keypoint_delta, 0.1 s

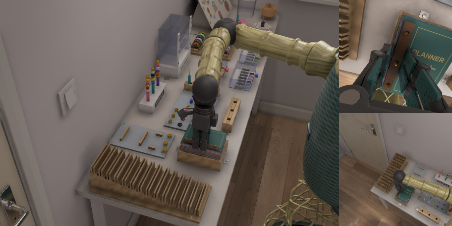R 124 979 1032, 0 100 0, 32 0 95, 26. Base. Camera 1091, 1 64 77, 100 -1 0

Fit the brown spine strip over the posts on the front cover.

R500501501499500495501500504 B500500500
